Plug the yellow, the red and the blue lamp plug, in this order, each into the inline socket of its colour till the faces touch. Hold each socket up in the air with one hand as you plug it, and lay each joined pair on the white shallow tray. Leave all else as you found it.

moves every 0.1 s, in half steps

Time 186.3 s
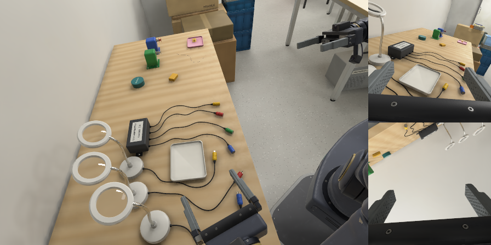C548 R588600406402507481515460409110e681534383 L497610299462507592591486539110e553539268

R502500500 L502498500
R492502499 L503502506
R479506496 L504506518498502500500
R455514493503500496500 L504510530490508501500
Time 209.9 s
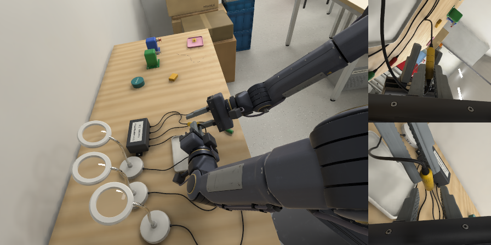C548 R486628362405530496472417547032e599557354 L492622353491523597444418514012e537546272

R515500542 L495502493495506511500
R516484552e509490539 L493502491492510519500
R513466555500500502505 L493502491491512527500
R508452551 L493504493490516531500
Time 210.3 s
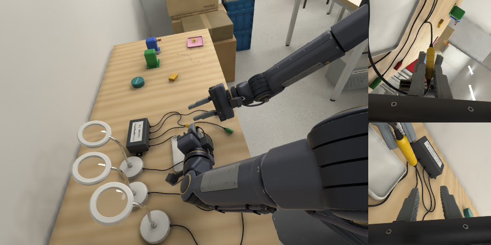C548 R488625372405530496472416547032e601555362 L490623352495526596456413522012e537547272

R506446548500500500508 L495506493490516533500
R504450550 L495504491490516533500
R505458558 L493504491488516536500
R505476556 L493504491488516534500
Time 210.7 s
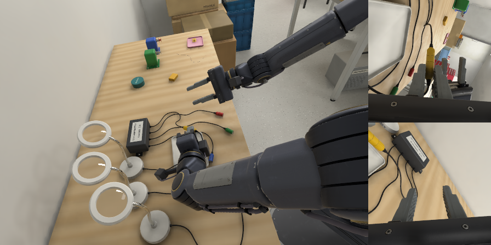C548 R489616383405530496472417547040e607551374 L488624350499533594482407533012e537547272

R504486552 L493504491488518534500
R504496536 L493504491490518533500
R503498524 L493504491490516533500
L493504491488516536500e502500496
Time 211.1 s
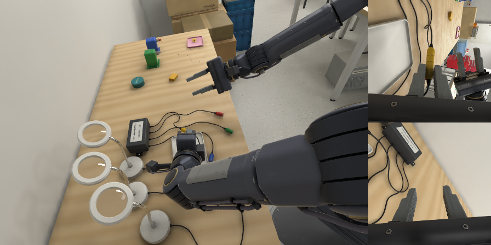C548 R489614392405530496472416547040e608552382 L486626348502541591510409541012e537546273

L495504491488516536500
L493506491490516533500
L493506491490516533500
L491506491488518534500
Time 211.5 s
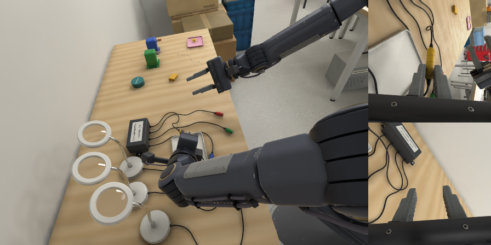C548 R489615392405530496472417547040e608552382 L484627346501549587537419545012e538546272

L493504491488516534500
L493504491488516536500
L493504491490516533500
L491506491488518534500
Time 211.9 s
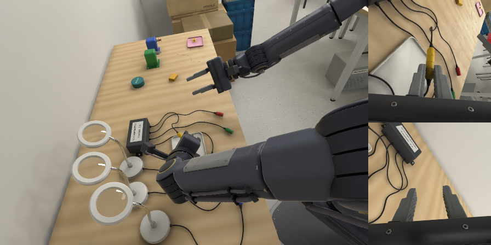C548 R489615392405530496472417547040e608552382 L482629344498556583561435545012e539545273

L491506491488516534500
L491506491488516536500
L493506491490516533500
L493506491490518533500
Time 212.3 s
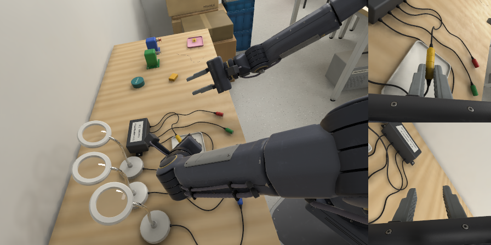C548 R489615392405530496472417547040e608552382 L480631342493562578580457541012e540544273

L491506493488518534500
L491506493488516534500
L493506493488516534500
L493506491490516533500
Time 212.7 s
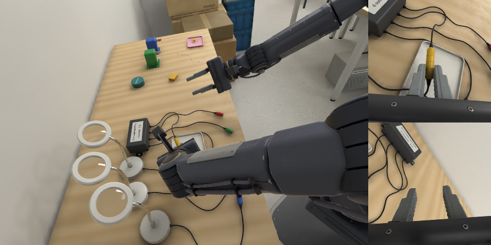C548 R489615392405530496472417547040e608552382 L477633341487566574593482533012e541544273

L493508493492514531500
L493512493492510521500
L495514495495506513500
hold
